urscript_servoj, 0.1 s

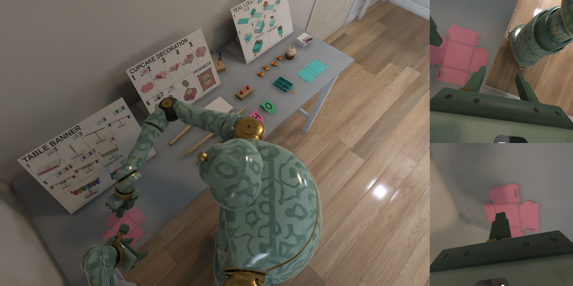R joints 99 25 -97 98 -124 63 -84, 567 -1 59, 28 41 -87, -50 -71 -49, 0. L joints 90 42 -80 105 133 -99 -30, 465 117 83, -24 -34 -91, -85 52 3, 64. Torso joints 215. Base. Camera 179 264 1096, 4 -51 -86, -100 -9 0
servoj([1.7328, 0.4432, -1.6942, 1.7135, -2.1578, 1.0993, -1.4718]) # right
rq_move(255) # right
servoj([1.5759, 0.7272, -1.3879, 1.8272, 2.3200, -1.7341, -0.5152]) # left
rq_move(106) # left
set_torso([0.215])
set_base([0.000, 0.000, 0.0000])

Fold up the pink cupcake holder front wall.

servoj([1.5154, 0.7137, -1.3825, 1.8141, 2.2588, -1.7071, -0.5870]) # left
set_base([0.000, 0.000, 0.0001])
